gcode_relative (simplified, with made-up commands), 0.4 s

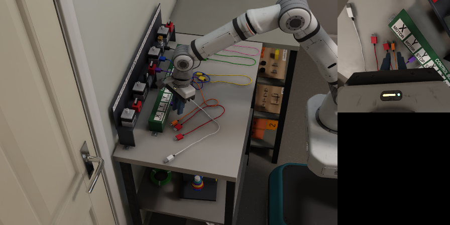R 651 109 66, 12 13 -98, 72 -69 0, 18. Base. Camera 438 1260 1314, 14 -66 -73, -99 -15 -6

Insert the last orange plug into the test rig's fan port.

G91 G1 X1.0 Y-1.2 Z-41.8 A0.1 B0.0 C-0.3 S17.8
